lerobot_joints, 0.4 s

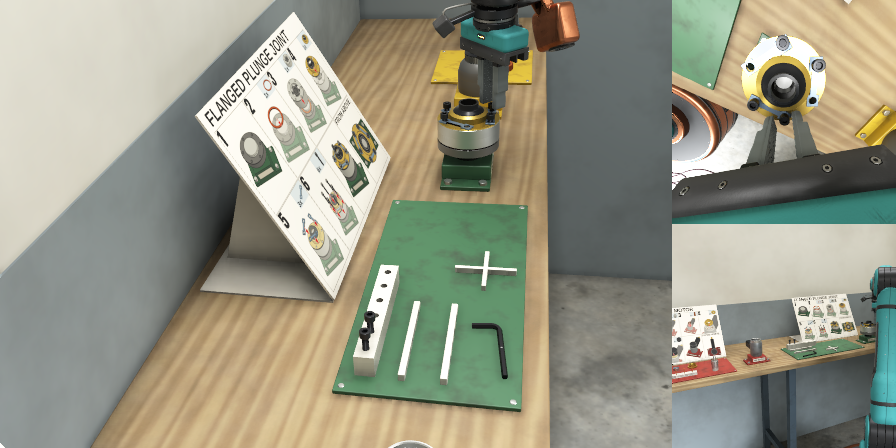R joints 46 13 87 0 80 99, 571 -522 927, -1 0 -100, 58 -81 0, 22. Camera 654 687 1427, 13 -85 -51, -99 -11 -8
{"j1.pos": 45.7, "j2.pos": 13.2, "j3.pos": 87.1, "j4.pos": -0.1, "j5.pos": 79.7, "j6.pos": 98.9, "grip.pos": 20}

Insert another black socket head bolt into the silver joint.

{"j1.pos": 41.2, "j2.pos": 10.5, "j3.pos": 87.9, "j4.pos": -0.2, "j5.pos": 81.5, "j6.pos": 97.1, "grip.pos": 20}
